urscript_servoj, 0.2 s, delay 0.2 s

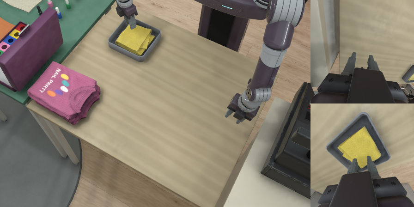R joints 48 14 86 78 30 10 -52, 216 -335 107, -1 13 -99, -43 -89 -12, 30. L joints 18 47 33 80 24 25 -39, 442 272 141, -1 -18 -98, 1 -98 18, 38. Torso joints 881. Base. Camera 1090 299 1300, -42 -24 -88, -50 87 0
servoj([0.8443, 0.2412, 1.4947, 1.3620, 0.5216, 0.1684, -0.9148]) # right
rq_move(175) # right
servoj([0.3101, 0.8190, 0.5823, 1.4027, 0.4122, 0.4286, -0.6872]) # left
rq_move(153) # left
set_torso([0.881])
set_base([0.000, 0.000, 0.0000])

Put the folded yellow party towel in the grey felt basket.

servoj([0.8392, 0.2337, 1.5264, 1.3737, 0.7259, 0.1923, -0.8458]) # right
rq_move(154) # right
servoj([0.3102, 0.8249, 0.5835, 1.3980, 0.4145, 0.4265, -0.6898]) # left
set_torso([0.883])
set_base([0.000, 0.000, -0.0001])
